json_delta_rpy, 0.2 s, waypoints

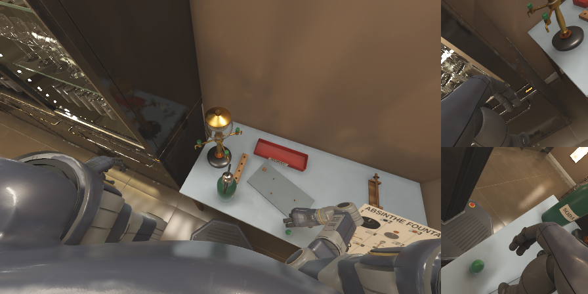R 239 -308 104, 0 1 -100, -19 98 1, 51, tips 15 14 124, 24 80 125, 7 80 126, -10 40 66, -22 39 59. L 233 461 326, 0 0 -100, -98 20 0, 41, tips 15 -19 124, 24 -75 126, 6 -74 126, -10 -40 66, -21 -39 59. Base. Head 12 60. Camera 97 14 936, 49 10 -86, 21 -98 0

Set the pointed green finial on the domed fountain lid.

{"right": {"position": {"x": -25.4, "y": -2.8, "z": -21.0}, "rotation": {"roll": -0.2, "pitch": 0.0, "yaw": 3.9}, "thumb": {"thumb_x": 0.6, "thumb_y": 0.0, "thumb_z": 0.7}, "index": {"index_x": 0.0, "index_y": 0.2, "index_z": 0.0}, "middle": {"middle_x": 0.0, "middle_y": 0.1, "middle_z": 0.0}, "ring": {"ring_x": 0.0, "ring_y": 0.0, "ring_z": 0.1}, "little": {"little_x": 0.2, "little_y": 0.0, "little_z": 0.0}}, "left": {"position": {"x": -0.1, "y": 0.0, "z": 0.0}, "thumb": {"thumb_x": 0.1, "thumb_y": -0.1, "thumb_z": 0.0}, "index": {"index_x": -0.3, "index_y": -0.4, "index_z": 0.0}, "ring": {"ring_x": 0.0, "ring_y": -0.5, "ring_z": -0.2}, "little": {"little_x": 0.2, "little_y": 0.1, "little_z": 0.0}}, "head": {"pan": 0.1, "tilt": 0.0}}
